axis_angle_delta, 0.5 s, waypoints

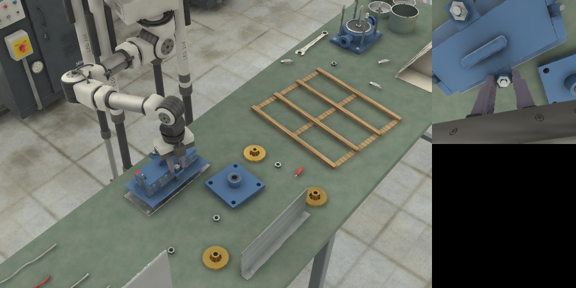R 690 -177 110, 0 0 -100, -1 100 0, 26. Base. Camera 1686 -618 1280, -61 36 -71, 52 85 -2

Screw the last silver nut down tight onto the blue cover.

position: 0.0 -0.1 0.0; rotation: 0.00 -0.01 1.00 14.3; gripper: 0.0
base: 0.0 0.0 0.0
